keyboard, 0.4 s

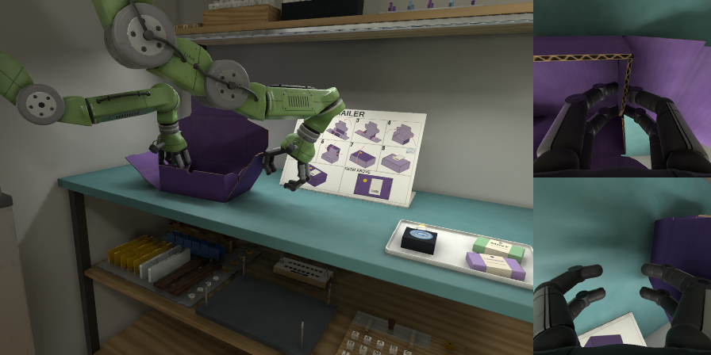R 42 251 943, -45 87 20, -80 -49 35, 47, tips 18 -32 131, 18 32 130, -18 32 130, -18 -32 131. L -288 279 1088, 4 97 26, -90 -7 43, 0, tips 18 3 143, 18 -11 146, -18 -6 143, -18 7 144. Base. Camera 320, 1 25 97, 100 -3 0

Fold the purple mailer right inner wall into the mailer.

R> a34 f12 w15 i5 j11
